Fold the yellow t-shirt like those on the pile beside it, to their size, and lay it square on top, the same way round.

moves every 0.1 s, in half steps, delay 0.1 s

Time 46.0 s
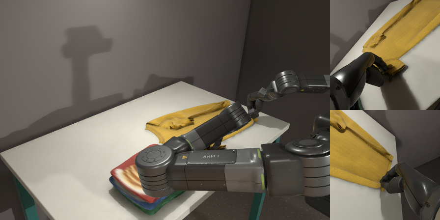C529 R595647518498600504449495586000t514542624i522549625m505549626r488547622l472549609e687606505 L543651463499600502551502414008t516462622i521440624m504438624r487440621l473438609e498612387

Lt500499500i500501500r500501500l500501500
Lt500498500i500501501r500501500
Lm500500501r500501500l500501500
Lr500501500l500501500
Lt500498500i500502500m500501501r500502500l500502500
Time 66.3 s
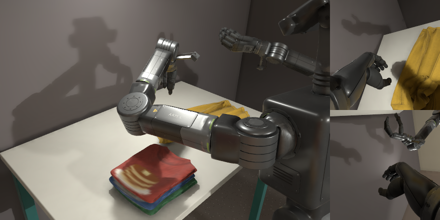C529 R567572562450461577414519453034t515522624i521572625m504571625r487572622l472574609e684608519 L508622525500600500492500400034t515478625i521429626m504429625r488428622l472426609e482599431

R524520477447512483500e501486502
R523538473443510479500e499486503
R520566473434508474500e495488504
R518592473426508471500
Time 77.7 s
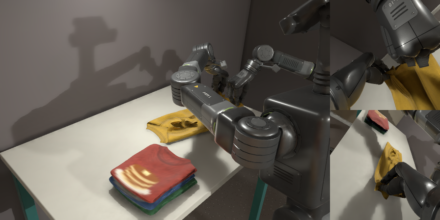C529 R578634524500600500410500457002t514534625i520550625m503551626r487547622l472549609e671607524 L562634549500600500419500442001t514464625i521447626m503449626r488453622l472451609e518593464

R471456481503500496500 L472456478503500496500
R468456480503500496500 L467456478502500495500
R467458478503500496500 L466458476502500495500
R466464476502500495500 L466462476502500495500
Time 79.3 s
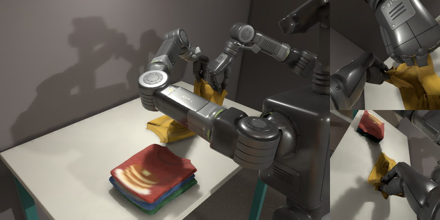C529 R555613510512599507411514457002t514534625i520549625m503551626r487547622l472549609e640591528 L539614535512599507420514442001t514464625i521447626m503449626r488453622l472451609e494588447

hold
hold
hold
hold
R497494495 L496494495
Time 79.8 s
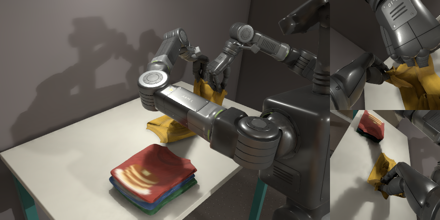C529 R555613510512599507411514457002t514534625i520549625m503551626r487547622l472549609e640591528 L539614535512599507420514442001t514464625i521447626m503449626r488453622l472451609e494587447

R491490491502500499500 L491490491501500497500
R486486489501500497500 L485486487
R482488486503500496500 L482488486503500496500
R480488485503500496500 L480488485503500496500
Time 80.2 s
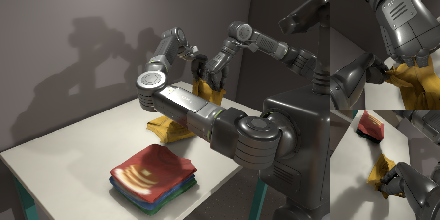C529 R553612508513599508411515457002t514534625i520549625m503551626r487547622l472549609e638590527 L537612533513599507420515442001t514464625i521447626m503449626r488453622l472451609e493588446

R479490484503500496500 L480490485503500496500
R476492483502500495500 L476490483503500496500
R473494482502500495500 L473492482502500495500
R471496481505500496500 L470496479504500494500
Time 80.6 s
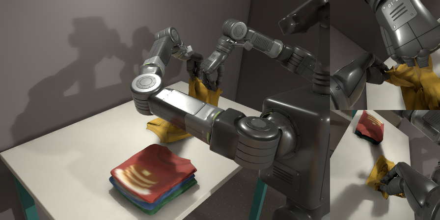C529 R547610505517598509412519457001t514534625i520549625m503551626r487547622l472549609e629587526 L532610530516598510421519442001t514464625i521447626m503449626r488453622l472451609e489589441

R470500479506500495500 L469502477504502494500
R466508476505500493500 L466508476505500493500e477516471
R463516474505500491500 L464516475505500491500
R460522473505500491500 L460524473505500491500
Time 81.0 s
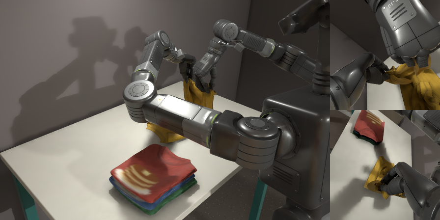C529 R541612501521597513413524458001t514534625i520549625m503551626r487547622l472549609e623585524 L526611526520597513421524443001t514464625i521447626m503449626r488453622l472451609e486591437

R460526473505500493500e452494479 L461528474505500491500
R464530475507500492500 L464530475506500490500
R466530476507500492500 L465530474506500490500
R468534475506500490500 L468534475506500488500
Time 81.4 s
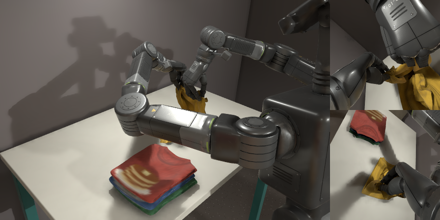C529 R532618496528594517415533459001t514534625i520549625m503551626r487547622l472549609e610584518 L517618521528594517424533445001t514464625i521447626m503449626r488453622l472451609e480600427

R470536479506500490500 L470534479506500488500
R471536481506500490500 L471538481505500491500
R473536482505500491500e461496474 L472536483505500491500
R478534482505500493500e465486474 L476534483505500491500e494524478
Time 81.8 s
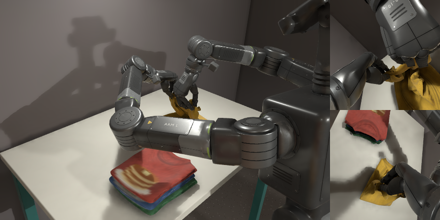C529 R526625492535592520417540461001t514534625i520549625m503551626r487547622l472549609e603585514 L511625517534592520426539446001t514464625i521447626m503449626r488453622l472451609e479605422

R479530484505500493500e470492475 L479530484505500493500
R481524485504500494500e468502475 L481526485504500494500
R482524486504500494500 L482524486504500494500
R483522488 L483522488502500495500
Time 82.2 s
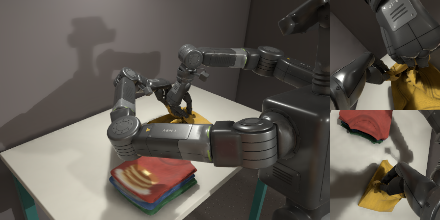C529 R522632489540589523419546462001t514534625i520549625m503551626r487547622l472549609e596584509 L506632514539589523428545447001t514464625i521447626m503449626r488453622l472451609e478610418

R486518489503500496500 L486518489503500496500
R490516489 L490514489503500496500
R491514491504500498500 L491512491503500496500
R492510493 L492510493
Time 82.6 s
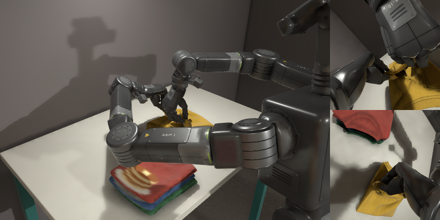C529 R518636487542587525421548463001t514534625i520549625m503551626r487547622l472549609e592586505 L503636512542587525430549448001t514464625i521447626m503449626r488453622l472451609e477613415

R495508494501500497500 L495510494
hold
hold
L502496499
